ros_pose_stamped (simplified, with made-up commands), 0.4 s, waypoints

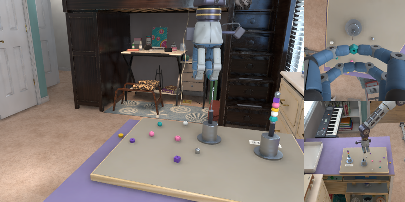R 910 12 192, 0 0 -100, -26 -97 0, 10, tips 18 -14 131, 18 13 130, -18 6 130, -18 -6 130. Base. Camera 631 -570 334, 22 93 -30, 97 -23 0
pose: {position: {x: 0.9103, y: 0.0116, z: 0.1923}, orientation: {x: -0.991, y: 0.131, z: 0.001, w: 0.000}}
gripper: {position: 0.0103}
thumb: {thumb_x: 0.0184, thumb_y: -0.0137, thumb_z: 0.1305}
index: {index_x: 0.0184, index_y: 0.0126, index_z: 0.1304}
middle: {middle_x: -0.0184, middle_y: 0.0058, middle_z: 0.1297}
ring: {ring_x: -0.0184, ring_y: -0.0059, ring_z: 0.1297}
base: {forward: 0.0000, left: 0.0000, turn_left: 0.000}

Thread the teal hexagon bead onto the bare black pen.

pose: {position: {x: 0.9176, y: 0.0114, z: 0.1879}, orientation: {x: -0.991, y: 0.131, z: 0.001, w: 0.000}}
gripper: {position: 0.0000}
thumb: {thumb_x: 0.0184, thumb_y: -0.0082, thumb_z: 0.1275}
index: {index_x: 0.0184, index_y: 0.0043, index_z: 0.1266}
middle: {middle_x: -0.0184, middle_y: -0.0013, middle_z: 0.1259}
ring: {ring_x: -0.0184, ring_y: 0.0012, ring_z: 0.1259}
base: {forward: 0.0000, left: -0.0001, turn_left: 0.000}
